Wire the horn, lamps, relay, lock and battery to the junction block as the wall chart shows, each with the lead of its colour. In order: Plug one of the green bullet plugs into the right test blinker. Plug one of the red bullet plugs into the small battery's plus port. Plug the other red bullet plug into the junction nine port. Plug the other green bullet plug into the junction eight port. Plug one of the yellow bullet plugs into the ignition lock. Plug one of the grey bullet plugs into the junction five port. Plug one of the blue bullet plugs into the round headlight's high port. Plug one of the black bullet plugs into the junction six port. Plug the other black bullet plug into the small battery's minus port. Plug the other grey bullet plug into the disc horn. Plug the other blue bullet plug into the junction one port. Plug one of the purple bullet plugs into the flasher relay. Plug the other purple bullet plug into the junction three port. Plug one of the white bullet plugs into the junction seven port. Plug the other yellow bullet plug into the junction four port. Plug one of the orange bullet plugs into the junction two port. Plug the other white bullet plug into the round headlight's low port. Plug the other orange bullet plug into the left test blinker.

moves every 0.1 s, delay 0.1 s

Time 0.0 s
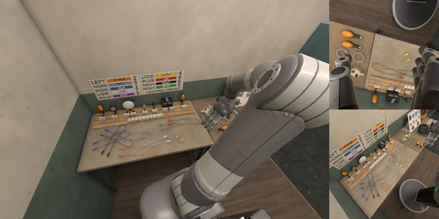C545 R584651374500600500409500459152t500408676i530590678m500590678r470590678e555533293

hold
B500500504
B500500515
B500500529
R499500500 B500500543
B500500554
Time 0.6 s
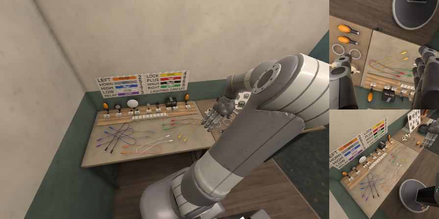C545 R584651374500600500409500459152t500408676i530590678m500590678r470590678e555533292

R499500501 B500500563
B500500568
R499500500 B500500570
B500500570
B500500566
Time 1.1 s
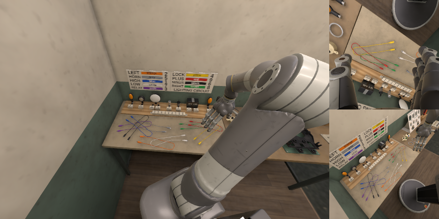C545 R584651374500600500409500459152t500408676i530590678m500590678r470590678e556533292

B500500558
B500500549
B500500537
B500500523
R501500499 B501500510
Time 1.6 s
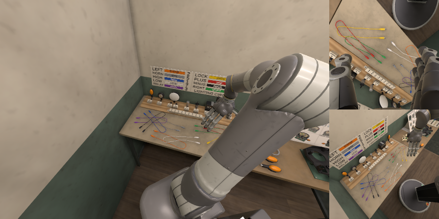C545 R584651374500600500409500459152t500408676i530590678m500590678r470590678e555533293

R502500499 B510500504
B525500506
B538500511
B546501514
B546501514
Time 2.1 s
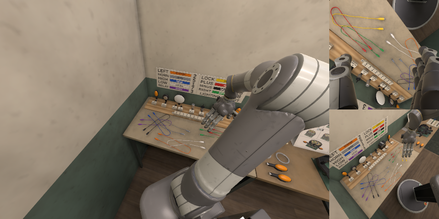C545 R584651374500600500409500459152t500408676i530590678m500590678r470590678e556533290

B538500510
B524500506
B509500502
B500500490
B499500475
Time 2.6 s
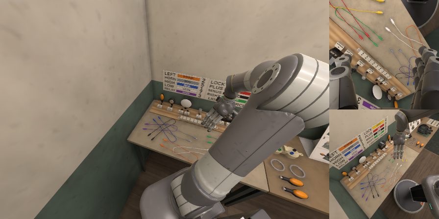C545 R584651373500600500409500459152t500408676i530590678m500590678r470590678e555533293

R501500500 B500500461
B500500449
B500500439
B499500433
R501500499 B499500430
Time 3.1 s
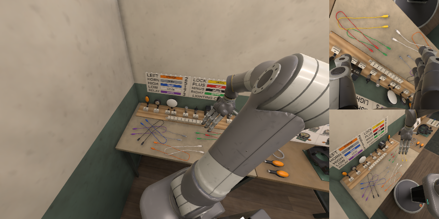C545 R584651374500600500409500459152t500408676i530590678m500590678r470590678e554533294

B500500429
B500500433
B500500439
B500500447
B500500458
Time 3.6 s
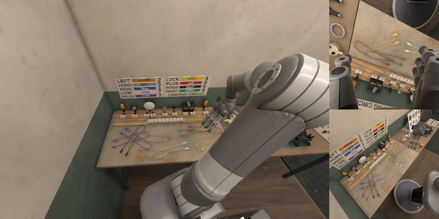C545 R584651373500600500409500459152t500408676i530590678m500590678r470590678e554533293

R499500501 B500500471
B500500485
R498499501
hold
hold
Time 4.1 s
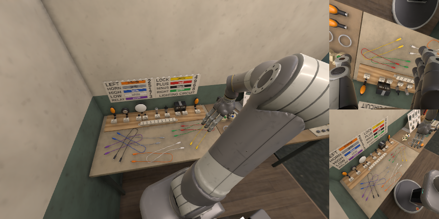C545 R584650374500600500409500459152t500408676i530590678m500590678r470590678e555533293

hold
hold
Ri500503499r500503499
Ri500513494r500513494
Ri500520490r500520490
Ri500528482r500528482
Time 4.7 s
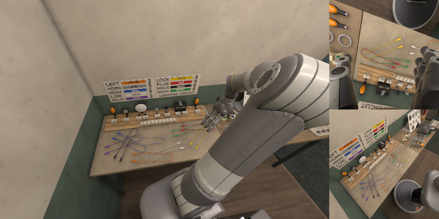C545 R584650374500600500409500459152t500408676i530597675m500590678r470597675e555533293

Ri500522485r500522485
Ri500515489r500515489
Ri500507494r500507494
hold
Rt500501500m500499500
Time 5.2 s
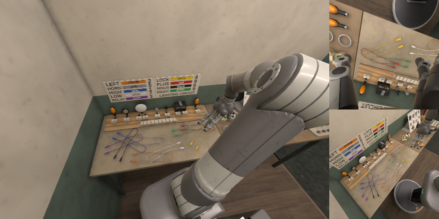C545 R584650374500600500409500459152t500407676i530623659m500590678r470623659e555533293

R497503501500498500500t500509500m500491500
R491508504500493500500t500512500m500488500
R482517508499488500500t500511500m500489500
R472527512498483500500t500509499m500490499
R466533515498480500500t500508499m500489499
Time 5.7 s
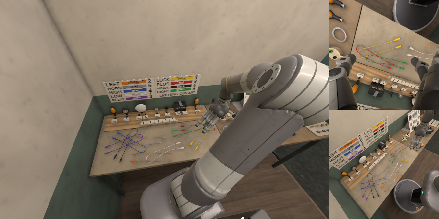C545 R578656376500600499415499447135t500419676i530621661m500577679r470621661e556534295

R464534516499480500500t500507500m500489500
R463534516499480500500t500506500m500488500
R463534515499479500500t500507500m500488500
R463534516499479500500t500508500m500488500
R463534516499479501500t500508500m500488500
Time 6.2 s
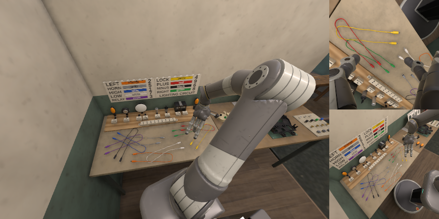C545 R558676385501600495443497418107t500429676i530621661m500559678r470621661e563542310

R463534516499479501500t500509500m500488499
R463534516499479501500t500509500m500488494
R463534515499479501500t500509499m500488488
R464535515499480501500t500510500m500487484
R464535516499480501500t500510500m500489488
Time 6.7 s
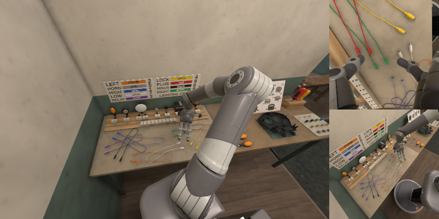C545 R537695394502600492481493402076t500441676i530621661m500540670r470621661e564556331

R465534516499480501500t500510499m500490493e492533534
R468532514499482502500t500511492m500490498
R473530511499484502500t500512487m500487499
R481524508500488501500t500512484m500494500
R488516505500492500500t500512488m500495500
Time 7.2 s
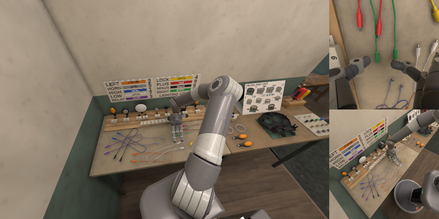C545 R520714401502599489516489402041t500458667i530621661m500523660r470621661e559574349

R495508502t500509493m500497500
R499503500501499501500t500507498
Rt500506500
Rt500505501
Rt500507500
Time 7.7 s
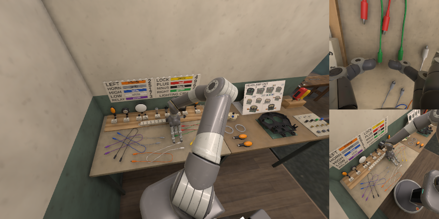C545 R518717402502599490522490403025t500471658i530621661m500519660r470621661e557578353

hold
Rt500505500
Rt500501500
R500504502t500502499i500503497m500495498r500503497
R501509504t500500499i500504496m500498499r500504496
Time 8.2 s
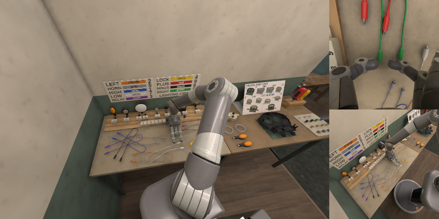C545 R518717402502599490522490403019t500477658i530621661m500519660r470621661e557578353

R501513504500500499500t500503499i500502498m500495498r500502498
R501514504t500502500i500505496m500502501r500505496
R501512503m500503501
R501509501
R501509499t500499503i500504496m500502501r500504496
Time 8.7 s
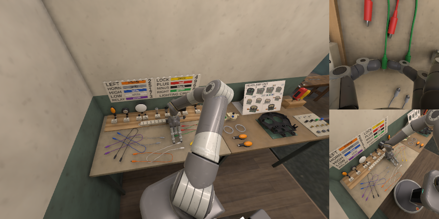C545 R518723405503600490522490403014t500481655i530622660m500517659r470622660e556583356

R501510498t500497504i500502498m500500501r500502498
R501510498t500501504m500496501
hold
Rm500496501
R502510496t500501504m500496501
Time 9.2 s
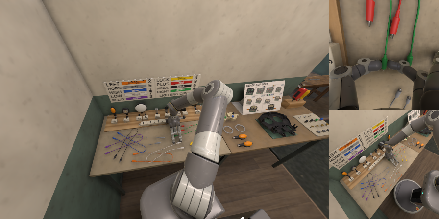C545 R518723406503600491522491403009t500483654i530622659m500516659r470622660e556583356

Rt500496503m500500501
Rt500498502i500501499m500498499r500502498
Rt500499502i500497503m500495498r500497502
Rt500500502i500492506r500493506
R501508496i500490508r500492506
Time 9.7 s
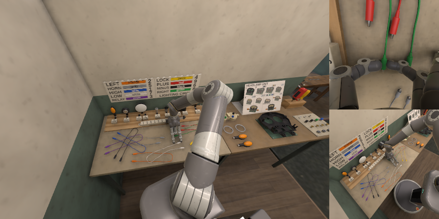C545 R518724406503600491522491403008t500483653i530621660m500514658r470618663e556584356

R501505496i500492506r500494504
R501503497t500501503i500492506m500496499r500495503
R501500497i500492506r500494504
R501499497t500502502i500492505m500495498r500492505
Rt500503500i500495503
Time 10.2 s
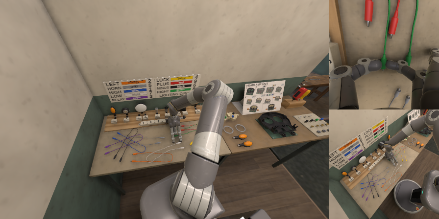C545 R518723405503600490522490403007t500483656i530610669m500513659r470608670e556583356

Rt500503500i500498501m500496499
Ri500499500m500497499r500499500
Ri500500499r500500499
R500501499r500501499
R499496496i500499500r500499500
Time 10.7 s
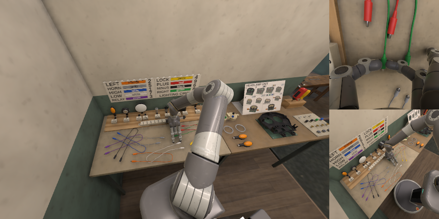C545 R518723405503599490521490403006t500483656i530605671m500513659r470605671e556583355

R499488493i500500501r500501500
R499476494
R499467496500499500500
R497467491500497500500t500503499i500502499m500496499
R494472484499495500500i500504497r500500499e503478484
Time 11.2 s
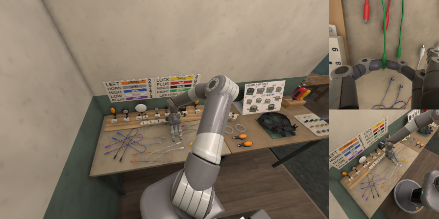C545 R518711402503600491523490403006t500483657i530606671m500513659r470606671e556575351

R492484474499493500500
R490496466500490500500t500503499i500501499m500494497r500499500
R488505463500489500500t500504499i500496502m500493497r500495503
R487510464499490500500i500493504r500493504
R489519469499492500500i500493504r500492504
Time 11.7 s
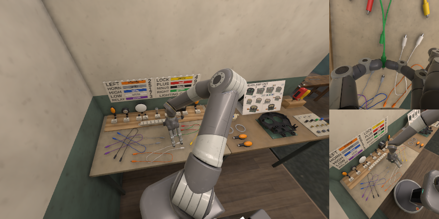C545 R512707385505600491539490408005t500484658i530607670m500512660r470603672e556565344

R492526474499493500500i500493504r500494503
R494529480499495500500i500494503r500496502
R495528486
R497522491
R498514495500500500500t500505497i500497501r500499501
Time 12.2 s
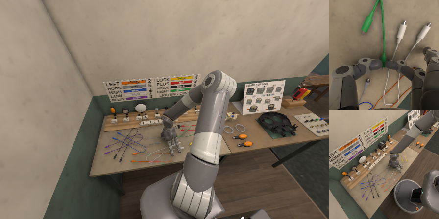C545 R508721373505599491547489412005t500484658i530598675m500512660r470596676e551569350

R499510497e501507505
R500511497
R500510497t500502499i500505498m500496498r500504498
Rt500498500i500514492m500501500r500516490
Rt500495501i500519489m500506501r500516490
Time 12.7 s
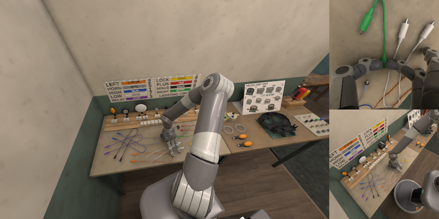C545 R508723373506599487547486413004t500485656i530599674m500512659r470600674e551573352

Rt500494502i500516490m500506502r500517489
Rt500494504i500515489m500506502r500514490
R500505498t500493505i500511491
R500500498t500493506m500505502r500507494
R500494498t500492507r500503497
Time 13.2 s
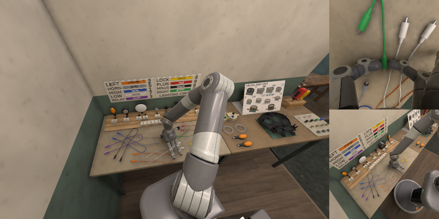C545 R508723373505599491547490412012t500483654i530622659m500518659r470622659e550572352

R500484500t500492506m500502501
R500476500t500496503m500499500
R500482500t500501499
R500494500t500504497m500498499
hold
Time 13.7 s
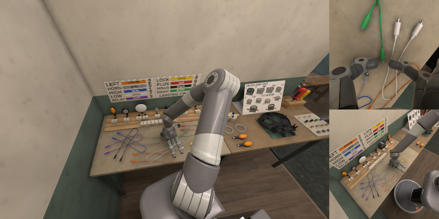C545 R508715373505599491547489412020t500476660i530625657m500520661r470624657e551566347

R500500501
R500499500
R501494500500505501500
R502489501499512503500
R504489501497524505500
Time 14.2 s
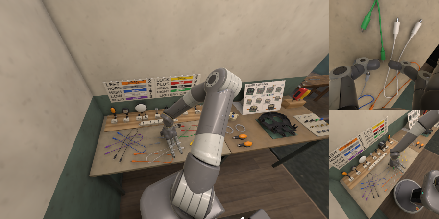C545 R508713373504599490542490410017t500479658i530625657m500519660r470624657e552565346

R505492502496534506500
R505495503494539506500
R505497503491540507500e530512491
R505499503489540506500e531515493
R507500503488540505500e527515494
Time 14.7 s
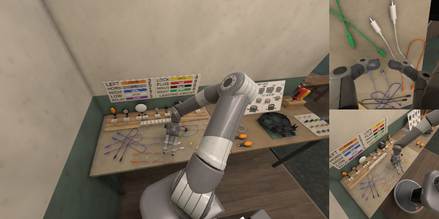C545 R510710374484597483477479405017t500479658i530625657m500519660r470624657e565566340

R506501502486539505500e523515495
R506500502484538505500
R506500503482537503500
R506501503480537503500
R505501502478536502500
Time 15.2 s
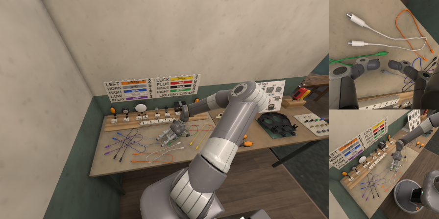C545 R513710375461589475423454456017t500479658i530625657m500519660r470624657e576574338

R506500502477535501500
R505500503475533501500
R505501502474532501500
R505502502472531500500
R505502501471529499500
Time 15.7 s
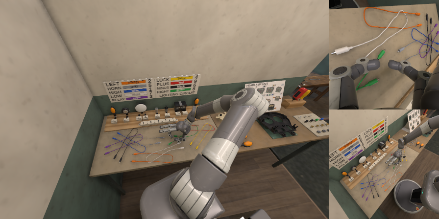C545 R515709376440574469421451537017t500479658i530625657m500519660r470624657e581582339

R503504501473525499500
R501506500476520499500
R499507499483514500500
R498507498489508500500
R498505498495504500500
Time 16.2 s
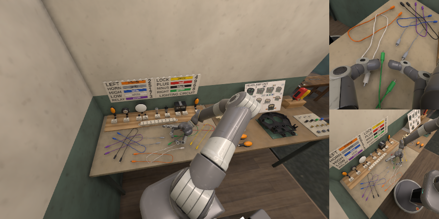C545 R516712376428560465444479580017t500479658i530625657m500519660r470624657e581590343

hold
hold
hold
R495504498
R489509496
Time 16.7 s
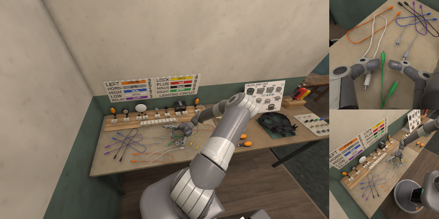C545 R515713376427559465446481582017t500479658i530625657m500519660r470624657e581592344

R487513495
R489514496
R493512497
R497509498
R499507499
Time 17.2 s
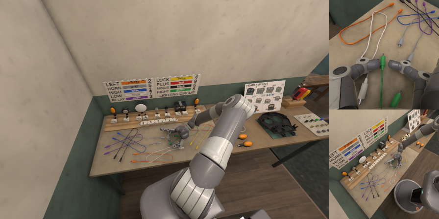C545 R510720374427559465445481582017t500479658i530625657m500519660r470624657e580596347

R500505500t500503500m500496500
Rm500495500
R500503501t500503500
R499503501t500504500m500495500
Rm500495500
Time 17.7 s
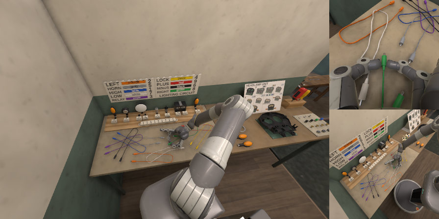C545 R510721374428559465446482582010t500481658i530625657m500514660r470624657e580597347

Rt500504500m500495500
Rt500504500m500495500
Rt500500499m500499500
Rt500506497i500497503m500490494r500497503
Rt500512493i500493506m500481487r500495505
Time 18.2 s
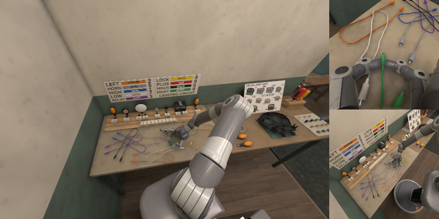C545 R510721374428560465446482582005t500483658i530625657m500511661r470624657e580597347

Rt500517491m500475483r500493506
R499499501i500492506r500492506
R500496501i500492506r500492506
R500490501t500517490i500492506m500474482r500492506
R500484500t500514492i500492505m500478486r500492505
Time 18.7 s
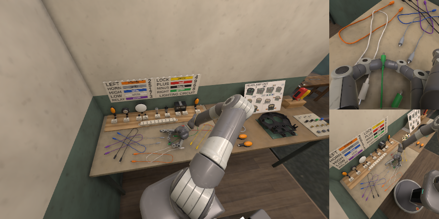C545 R510720374428560465446482582004t500484658i530614666m500511661r470614665e580597347

R500480499t500511494i500492505m500483490r500492505
R500481500t500509495i500492505m500486492r500492505
R500485500i500492505r500492505
R499490500i500492504r500492505
Ri500496502r500494503
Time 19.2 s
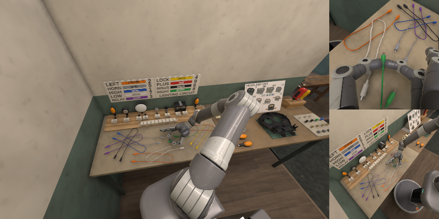C545 R510710374428560465446481582004t500484659i530602673m500511662r470602673e580589344

Ri500497501
R500500500i500497501
Rr500498501
Ri500497501r500498501
R503496504503499500500
R508492510508497500500
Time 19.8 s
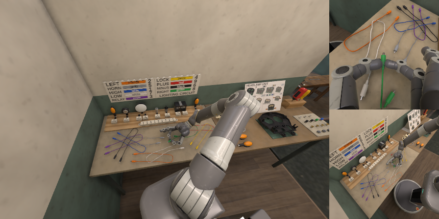C545 R510710374427559465445481582004t500484659i530595676m500511662r470596676e580588344

R518490520515495499500
R527491531521493498500t500510494m500483490r500499500
R532492538524491498500t500512493m500481488
R534493540525490497500t500513492m500479486
R533494541525490496500t500515491m500476484
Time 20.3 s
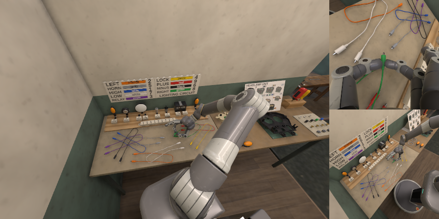C545 R523705390433571480435456562004t500484659i530594676m500511662r470595676e583583338

R534495541525490496500t500516490m500474482
R534495541525489495500t500517489m500473481
R534495541524489493500
R534495541524489492500
R533495541524488492500
